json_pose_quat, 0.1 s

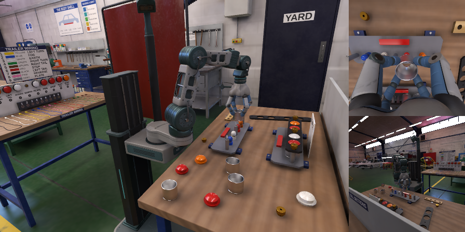R 415 260 141, 0 0 -100, 71 71 0, 50, tips 0 -35 157, 34 0 157, 0 33 157, -34 0 157. Base. Camera 642 -802 524, -48 80 -35, 87 49 -7
{"arm": {"position": [0.415, 0.260, 0.141], "rotation": [0.001, -0.383, -0.924, 0.000], "gripper": 0.050, "thumb": [0.000, -0.035, 0.157], "index": [0.034, 0.000, 0.157], "middle": [0.000, 0.033, 0.157], "ring": [-0.034, 0.000, 0.157]}, "base": [0.000, 0.000, 0.000]}

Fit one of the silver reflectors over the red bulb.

{"arm": {"position": [0.416, 0.260, 0.126], "gripper": 0.035, "thumb": [0.000, -0.025, 0.153], "index": [0.018, 0.000, 0.151], "middle": [0.000, 0.018, 0.151], "ring": [-0.018, 0.000, 0.151]}}
